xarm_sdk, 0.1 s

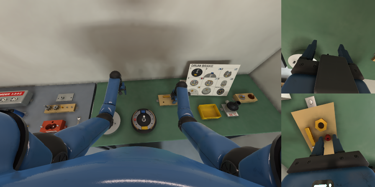R 580 -267 893, 0 0 -100, -99 -13 0, 31. L 580 209 967, 0 0 -100, 21 -98 0, 74. Base. Camera 100 4 1747, 53 3 -85, 6 -100 0
right.set_servo_cartesian([579.8, -267.1, 892.5, -179.9, 0.0, -82.5])
right.set_gripper_position(279)
left.set_servo_cartesian([580.2, 208.8, 967.2, 179.9, 0.3, 11.9])
left.set_gripper_position(669)
base.move(0.0, 0.0, 0.0)

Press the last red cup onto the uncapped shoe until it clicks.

right.set_servo_cartesian([579.1, -267.2, 892.8, -179.8, 0.0, -82.5])
right.set_gripper_position(0)
left.set_servo_cartesian([580.1, 208.8, 967.2, 179.9, 0.3, 11.9])
